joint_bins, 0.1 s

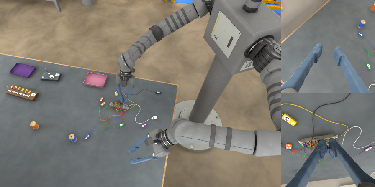R joints 56 11 -52 74 83 -97 17, 653 18 48, 22 36 -91, -85 52 0, 6. L joints 101 64 -111 100 -136 45 39, 701 380 192, 76 -7 -65, -9 -100 0, 30. Camera 730 610 1016, -16 -52 -84, -95 31 -2

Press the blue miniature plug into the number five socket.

127 128 128 127 127 130 127 9 128 128 128 128 128 128 128 61
